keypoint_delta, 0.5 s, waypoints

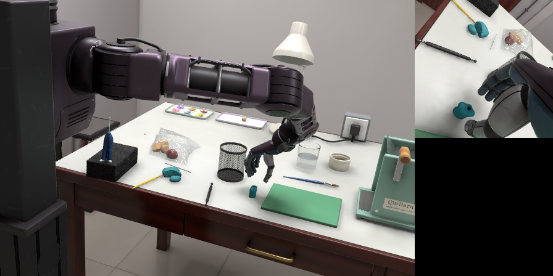R 184 516 1092, 0 100 0, -79 0 61, 36, tips 13 15 104, 18 64 105, 3 64 105, -10 65 102, -23 67 92. Camera 585, 3 36 93, 100 -8 0

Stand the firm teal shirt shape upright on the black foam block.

R493545504505500498497500504t500500500i500500500m500500500r500500500
